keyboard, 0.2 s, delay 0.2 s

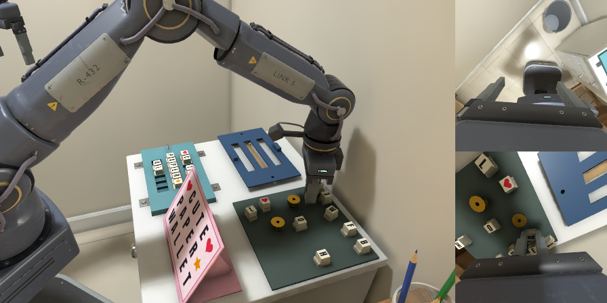R 175 478 517, 0 100 0, 10 0 100, 17. L -531 268 792, 0 100 0, 89 0 -46, 110. Base. Camera 1226, 0 58 82, 100 1 0

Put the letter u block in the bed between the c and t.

R> a3 r19 w2 q1 x4
